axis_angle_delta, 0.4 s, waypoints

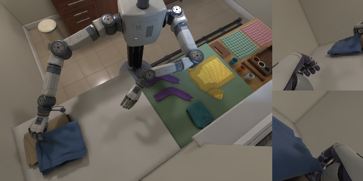R 643 -758 68, 46 -34 -82, 79 -25 55, 5, tips 18 42 122, 20 62 125, 5 62 125, -12 58 122, -28 58 109. L 554 -224 136, 19 -51 -84, -72 51 -47, 57, tips 14 -11 124, 21 -83 125, 4 -83 125, -13 -83 121, -28 -86 109. Base. Camera 796 -230 914, -36 11 -93, 22 97 3

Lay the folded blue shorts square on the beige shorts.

right position: -1.6 -2.7 -0.4; rotation: 0.40 -0.19 -0.89 1.1; gripper: 0.0; thumb: 0.1 2.2 -1.1; index: 0.0 -1.8 -0.7; middle: -0.1 -0.6 -0.2; ring: 0.0 -0.2 -0.1; little: 0.0 0.1 0.0
left position: 0.0 0.0 0.0; gripper: 5.7; thumb: 0.0 0.0 0.0; index: 0.0 0.0 0.0; middle: 0.0 0.0 0.0; ring: 0.0 0.0 0.0; little: 0.0 0.0 0.0
base: 0.0 0.0 0.0
